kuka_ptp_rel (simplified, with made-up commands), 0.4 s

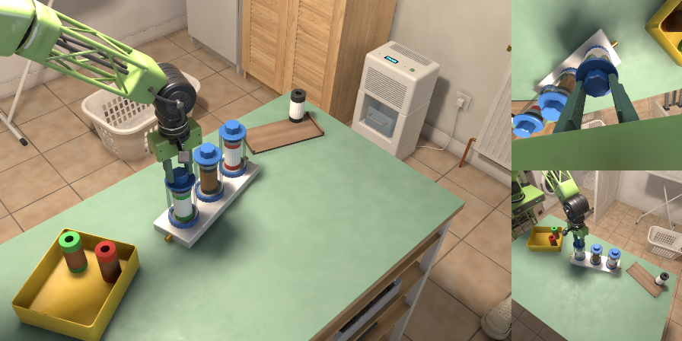R joints 6 39 92 0 48 -96, 903 -87 180, 1 -1 -100, -100 0 -1, 39. Torso joints 658. Base. Camera 520 -896 1054, 43 58 -69, 82 -58 3

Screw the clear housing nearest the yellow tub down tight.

PTP_REL {A1 -0.06, A2 0.03, A3 -0.13, A4 -0.22, A5 0.17, A6 12.92}
GRIP(29.4)
